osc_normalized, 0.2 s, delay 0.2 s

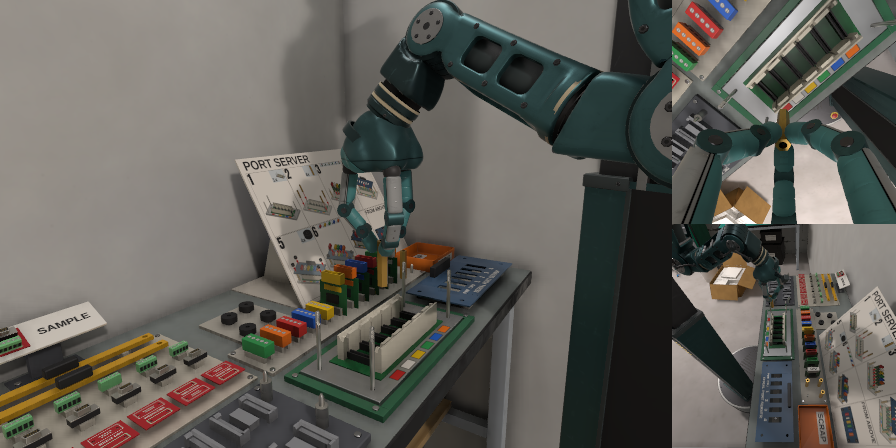R 169 -201 175, -1 0 -100, -76 65 1, 6, tips 0 -11 151, 9 5 152, -11 7 151. Base. Camera 415 270 320, -35 -91 -22, -93 37 -3

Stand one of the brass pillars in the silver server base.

[0.077, 0.101, -0.043, 0.005, 0.002, 0.022, 1.00, 0.000, 0.000, 0.000, 0.000, 0.000, 0.006, 0.000, 0.000, 0.000, 0.000, 0.000, 0.000]
